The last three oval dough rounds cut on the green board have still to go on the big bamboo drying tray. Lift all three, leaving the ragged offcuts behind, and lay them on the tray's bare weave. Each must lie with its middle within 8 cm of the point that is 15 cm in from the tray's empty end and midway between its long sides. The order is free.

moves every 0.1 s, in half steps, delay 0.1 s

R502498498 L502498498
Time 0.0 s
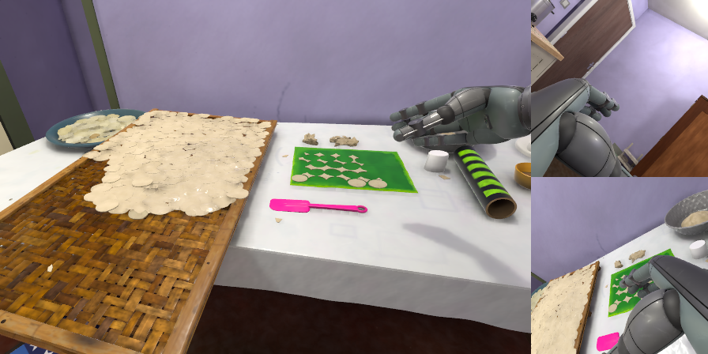C531 R555551370413543522533519593114t518487647i525624648m505625649r485625645l467623622e674538349 L458551167423502564562526574114t518513647i525376648m505376649r485375645l467377622e595576135

R502498498m500498500
Ri497500500m500477498r500488501l500497501
Ri495500500m500448482r500451492l502474508
Ri494500499m502437454r502430465l507437495
Rm503455450r503442437l509429462
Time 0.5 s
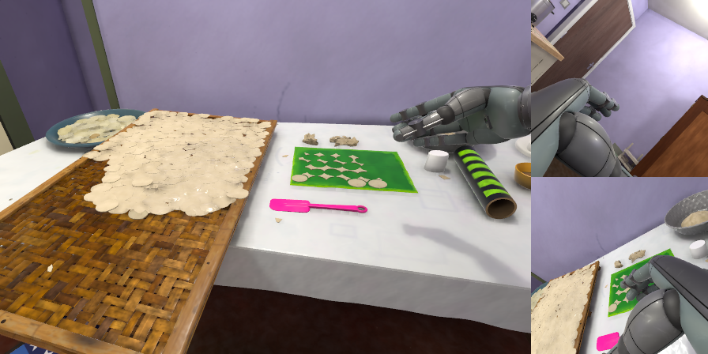C531 R555551370413543522533519592105t518487647i522624648m504596645r485605645l467614626e674538349 L458551167423502564562526574114t518513647i525376648m505376649r485375645l467377622e595577135

Ri498502499m502482465r503474449l506455446
Rl501488458
Rm500499492l500501484
Ri499500500r500500495l500501494
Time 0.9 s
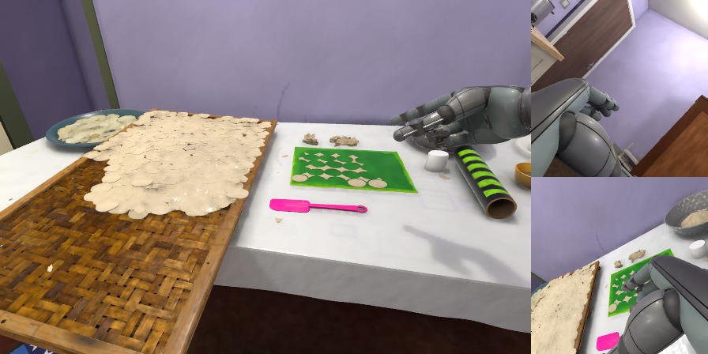C531 R555551370413543522533519592082t518487647i518621649m507552593r488547583l474545576e674538349 L458551167423502564562526574114t518513647i525376648m505376649r485375645l467377622e595577135

R502504504500498498500t500503501i500496500l501501496
R505512514500496492500t500507501i500493500
R506520524501496488500t500510501i500491500
R508524529501494484500t500511500i500490500
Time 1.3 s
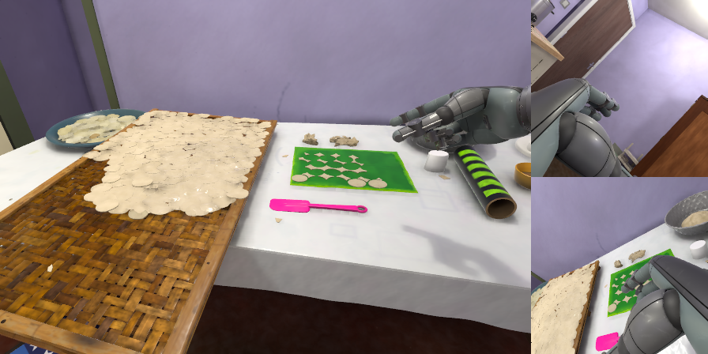C531 R556552371414545522533518593073t518492648i518614649m507552589r488547579l475546571e674535352 L458551167423502564562526574114t518513647i525376648m505376649r485375645l467377622e595577135

R508528533501494484500t500510500i500490500
R510528533501494482500t500510500i500490498
R510530533501494482500t500510500i500490492
R508528533501494482500t500510495i500490486
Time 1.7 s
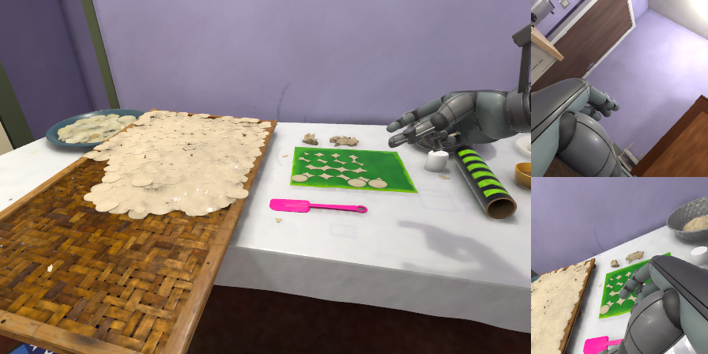C531 R557557376417553519531515594053t518506648i518600648m507552589r488547579l475546571e675529357 L458551167423502564562526574114t518513647i525376648m505376649r485375645l467377622e595577135

R508530533499494482500t500511488i501491483
R508528533499494482500t500510484i501491489
R510530533499494482500t501507486i502491495
R510528533501492482500t501507491i501490499
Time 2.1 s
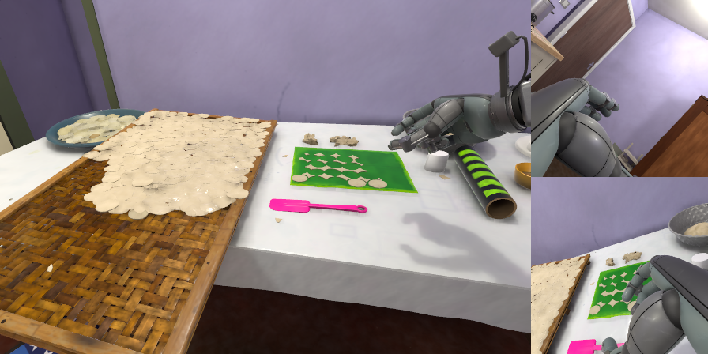C531 R558563382422561516529512595031t519520634i519587630m507552589r488547579l475546571e675523361 L458551167423502564562526574114t518513647i525376648m505376649r485375645l467377622e595577135

R508528535501492482500t501508496i501490500
R508528535501494482500t501510498i501489500
R508528533501494482500i501495500
R508530533501494482500t501506500i501495500
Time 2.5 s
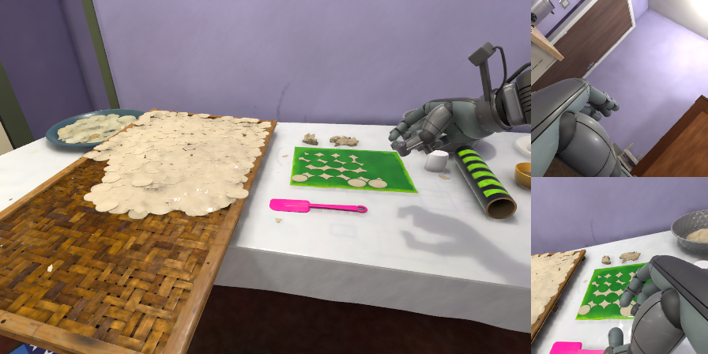C531 R559568387428568513526509596015t520530628i521574630m507551589r488547579l475546571e674519364 L458551167423502564562526574114t518513647i525376648m505376649r485375645l467377622e595577135

R508530533501494482500t500507500
R508530533501494482500t499500500i500498499
R508528533501494482500t500504497i501492496m500500498r500501498l500500499
R508528533499492482500t501499500i499500500m500501500r500501500l500500501
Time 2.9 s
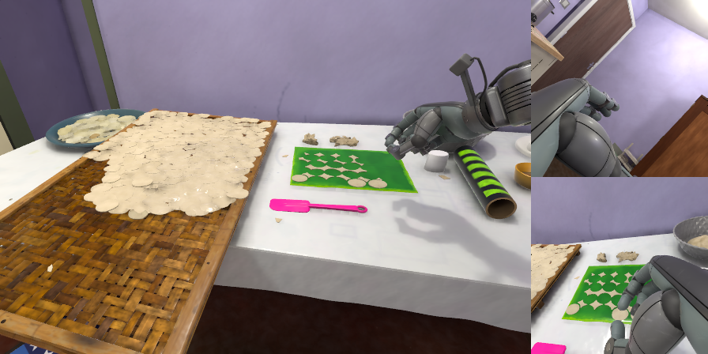C531 R561573393434575511523506597008t520536628i522571630m507552589r488547579l475546571e673517366 L458551167423502564562526574114t518513647i525376648m505376649r485375645l467377622e595576135

R508528533499494482500t501503501i500501501l500500501
R508530535501494482500t500500501i499502501m500500501r500500501
R508530533501494482500t501508497i502492496m500500498r500500498l500501498
R508530533501494482500t500501500i500501500m500499500r500499500l500500499
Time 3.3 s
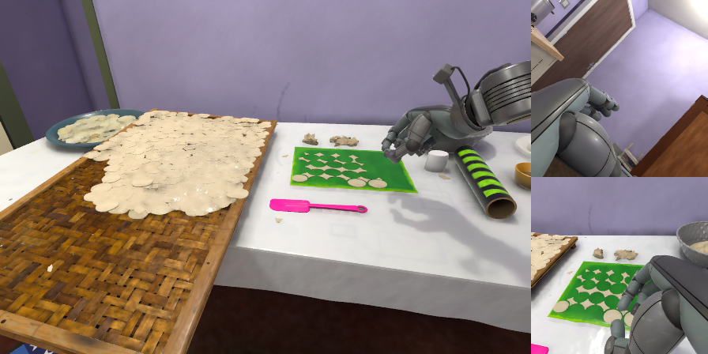C531 R562578397441580509521504598006t521538628i522571630m507552588r488548579l475546571e671516367 L458551167423502564562526574114t518513647i525376648m505376649r485375645l467377622e595576135

R508530533501494482500t500501501m500500501
R508528533501494484500r500500501
R508530533501494484500l501500501
R508530533501494482500
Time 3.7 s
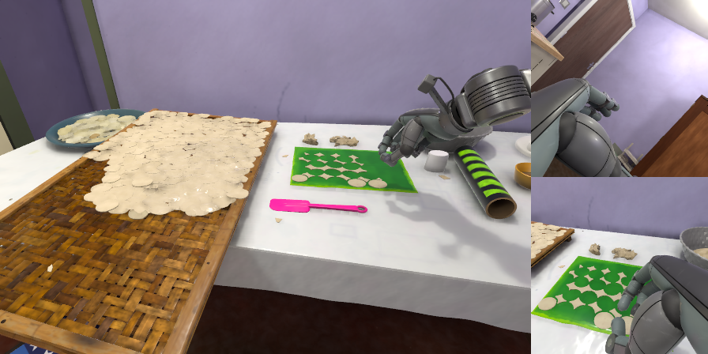C531 R563584403448585507517502598004t521540628i522571629m507552589r488547578l474546570e669517368 L458551167423502564562526574114t518513647i525376648m505376649r485375645l467377622e595576135

R506530532501494482500
R506528530501494484500
R507522522501494488500
R505510514500496492500
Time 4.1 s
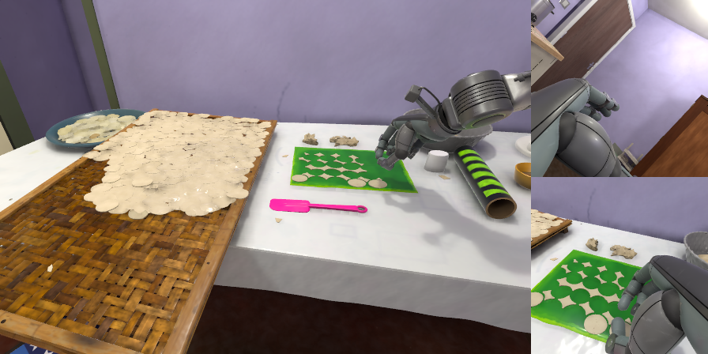C531 R564590409457590506514500599004t521540628i522571629m507552589r488548579l475546571e666520368 L458551167423502564562526574114t518513647i525376648m505376649r485375645l467377622e595576135

R504502506
R502498500500500498500
hold
hold
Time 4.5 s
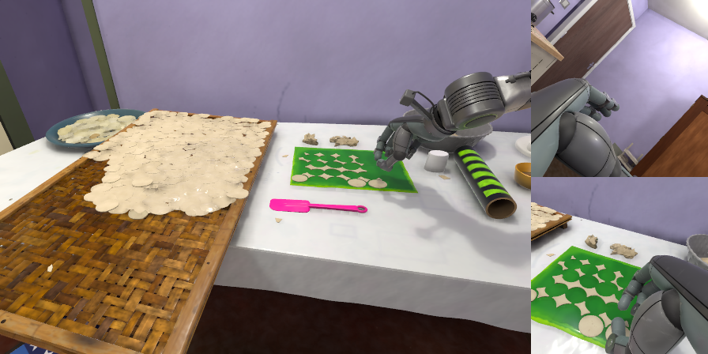C531 R565591410460591505512500599004t521540628i522571629m507552589r488548579l475546571e666520368 L458551167423502564562526574114t518513647i525376648m505376649r485375645l467377622e595576135

hold
hold
R502496498
R502494496
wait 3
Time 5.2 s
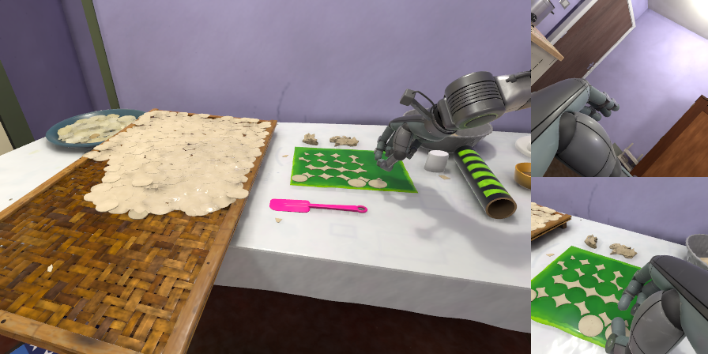C531 R565591410460591505513500599004t521540628i522571629m507552589r488548579l475546571e666520368 L458551167423502564562526574114t518513647i525376648m505376649r485375645l467377622e595576135

R500498498
R494502500500500494500
R486510499499500488500
R476516499497500480500
R470522498498500474500
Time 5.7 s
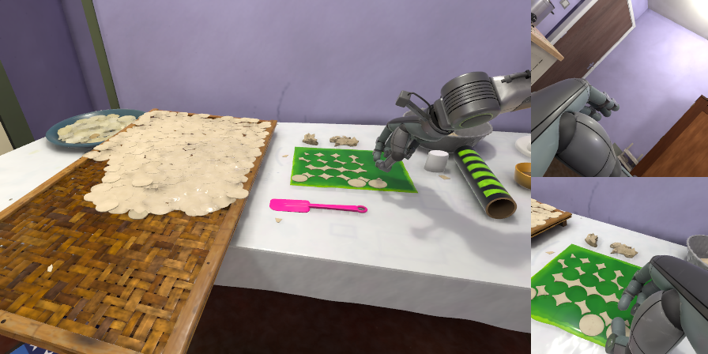C531 R564592410463593505513500599004t521540628i522571629m507552589r488548579l475546571e664521368 L458551167423502564562526574114t518513647i525376648m505376649r485375645l467377622e595576135

R466526498496500470500
R466526496496500470500
R468524496496500468500
R472524496496500470500
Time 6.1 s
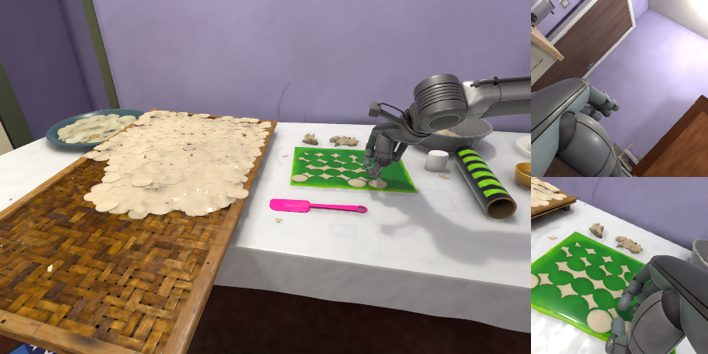C531 R559597410480598503512500599004t521540628i522571629m507552589r488548579l475546571e651533366 L457551167423502564562526574114t518513647i525376648m505376649r485375645l467377622e595576135

R476528497498500476500 L502500496
R480536497499500484500
R486536497
R492530498
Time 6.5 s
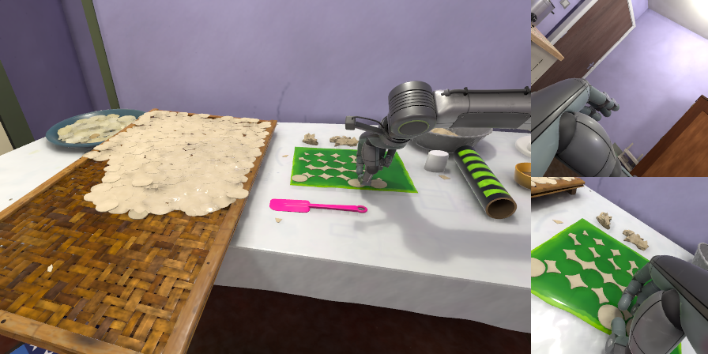C531 R556602410491600501512500599004t521540628i522571629m507552589r488548579l475546571e642540362 L458551167423502564562526574114t518513647i525376648m505376649r485375645l467377622e595576135

hold
R500508498
hold
hold
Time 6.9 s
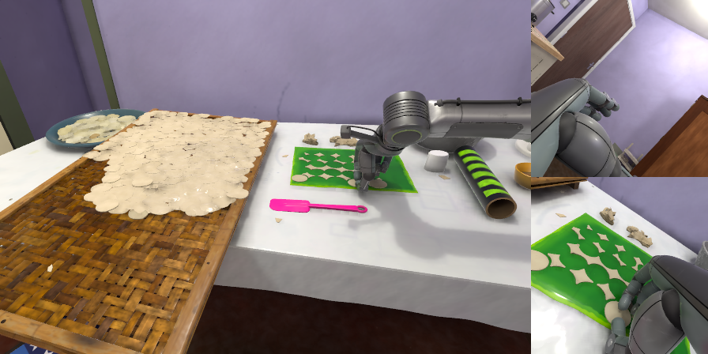C531 R555605410491600501512500599004t521540628i522571629m507552589r488548579l475546571e641542361 L458551167423502564562526574114t518513647i525376648m505376649r485375645l467377622e595576135

hold
R500500498
R500502498
Rt499500500
R502502498i499500501
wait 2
Rt500503500i500497500
Rt500505500i500495500
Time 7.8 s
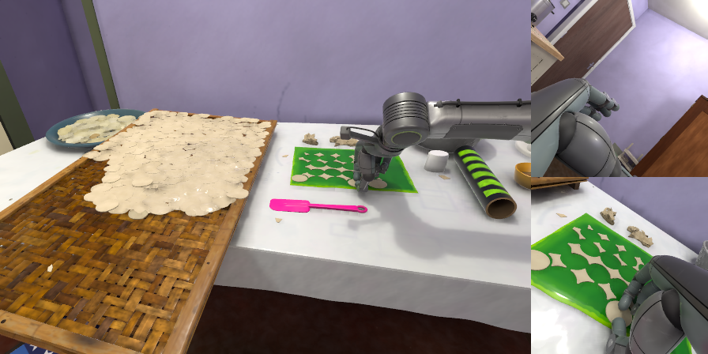C531 R555605410491600502512499599003t520540628i521571630m507552589r488548579l475546571e640543361 L458551167423502564562526574114t518513647i525376648m505376649r485375645l467377622e595576135

hold
Rt500503500i500495500
Rt500503500i500495500
Rt500503500
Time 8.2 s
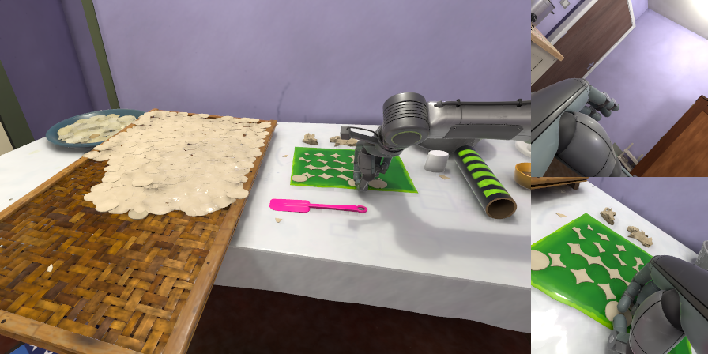C531 R555605410491600502512499599000t520545628i522566629m507552588r488548579l475546571e640543361 L458551167423502564562526574114t518513647i525376648m505376649r485375645l467377622e595576135

Rt500503500i500496500
Rt500504500i500496500
Ri500496500
Rt500504500i500496499
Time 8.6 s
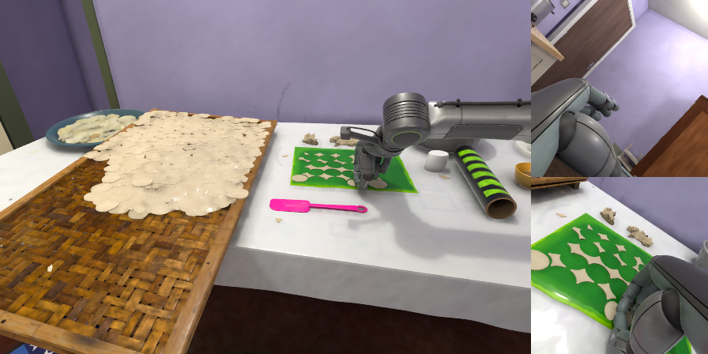C531 R555605410491600502512499599000t520549628i522563630m507552588r488548579l475546571e640543361 L458551167423502564562526574114t518513647i525376648m505376649r485375645l467377622e595576135

Rt500504500i500496499
Ri501496499
Rt501505500
Rt501502498i501497498
Rt501507496i501493496m500500497r500500497l500500497
Rt502511493i502489493m500500496r500500496
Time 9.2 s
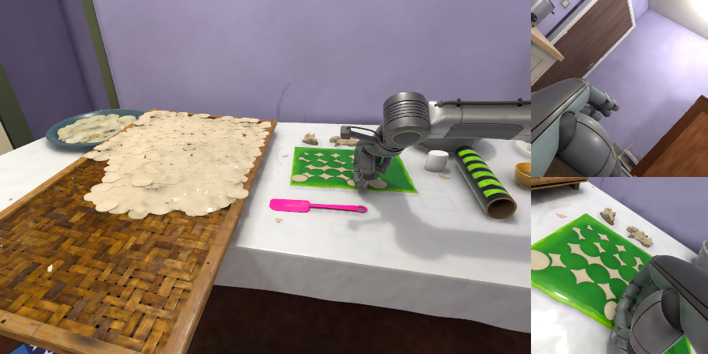C531 R555605410491600502512499599000t520550628i523562630m507552588r488548578l475547570e640543361 L458552167423502564562526574114t518513647i525376648m505376649r485375645l467377622e595576135

Rt502512493i502488493l501500497
Rm500500496r500500496l501501497
Ri502489494m500500496l501501497
Rm500500496r500500497l500501497
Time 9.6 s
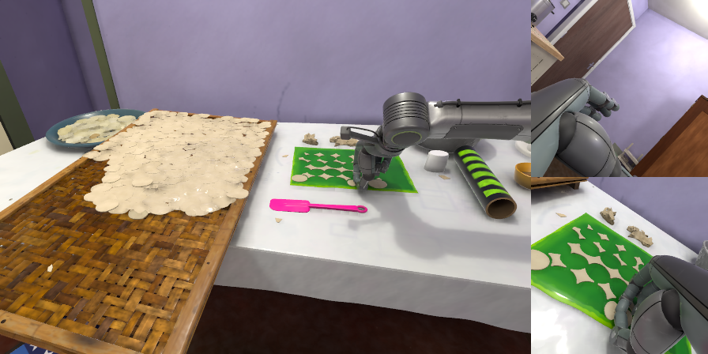C531 R555605410491600502512499599000t520550628i523562629m508552583r488548574l475547566e640543361 L458551167423502564562526574114t518513647i525376648m505376649r485375645l467377622e595576135

Rm500500496r500501497l500500497
Rm500500496r500501497l500500497
Rm500500496r500501497l500501497
Rr499501497
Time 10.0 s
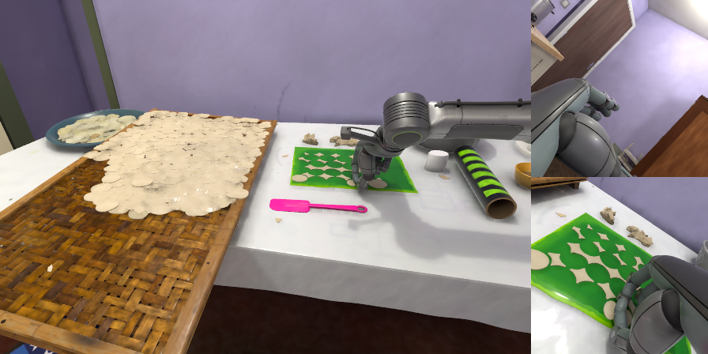C531 R555605410491600502512499599000t521550628i525562629m508552577r489549569l475548562e641543361 L458551167423502564562526574114t518513647i525376648m505376649r485375645l467377622e595576135

R500496498m500501498
R500488498r499502498l500501499
R498472498m500501499
R496454496500500502500m500501499r500502499
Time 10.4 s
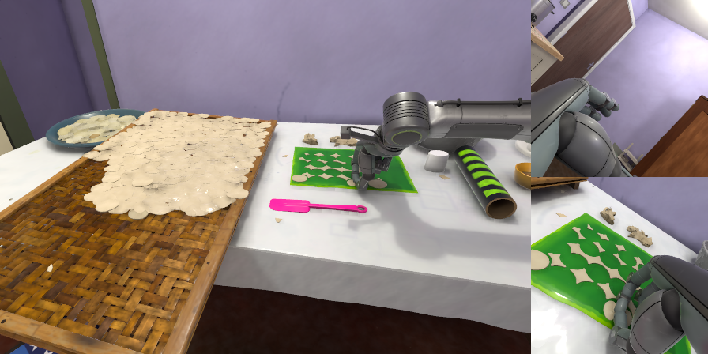C531 R555605410491600501512500599000t521550628i525562629m508553575r488550567l474549561e640542361 L458552167423502564562526574114t518513647i525376648m505376649r485375645l467377622e595577135

R494442494500500504500
R493440490500500506500
R491448491
R495466492500500504500
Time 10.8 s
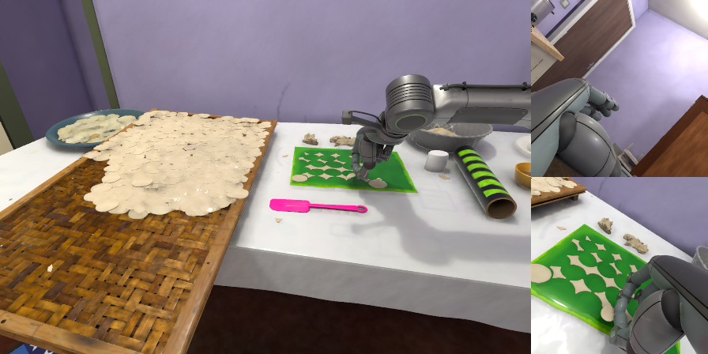C531 R553596409489599502512500599000t521550628i525562629m508554575r488551567l474550561e642537365 L458551167423502564562526574114t518513647i525376648m505376649r485375645l467377622e595576135

hold
hold
R500496498
hold
hold
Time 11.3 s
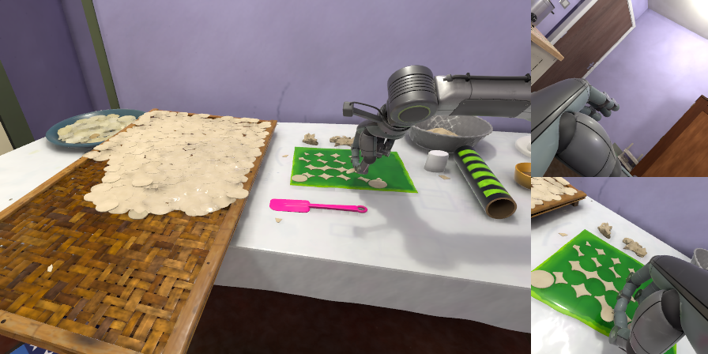C531 R553594408488599501512500599000t521550628i525562629m508554575r488551567l474550561e642536366 L458551167423502564562526574114t518513647i525376648m505376649r485375645l467377622e595576135

hold
R487484489502500504500
R467470478501498510500
R440454460503496516500
R417444447503494522500
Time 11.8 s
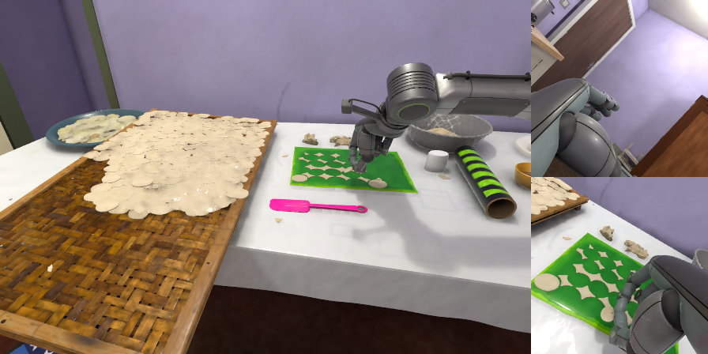C531 R549590406484599502512500599000t521550628i525562629m508554575r488551567l474550561e640536366 L458551167423502564562526574114t518513647i525376648m505376649r485375645l467377622e595576135

R398444435502494524500
R386450429502492526500
R378462426500490526500
R376474424500488524500
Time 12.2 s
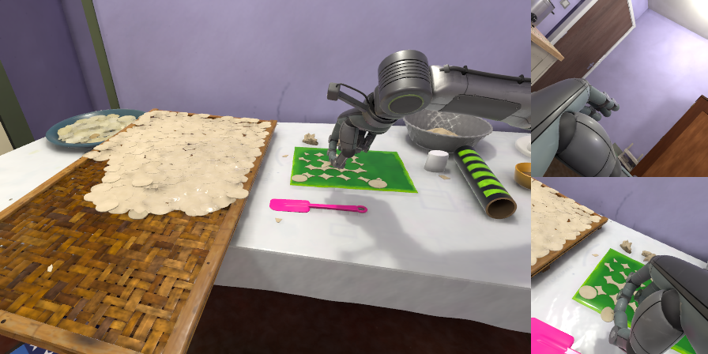C531 R531583395471596502508500600000t521550628i525562629m508554575r488551567l474550561e630543362 L458552167423502564562526574114t518513647i525376648m505376649r485375645l467377622e595576135

R375486422501488522500
R373492422501488520500
R371496422501490520500
R371498422501490520500
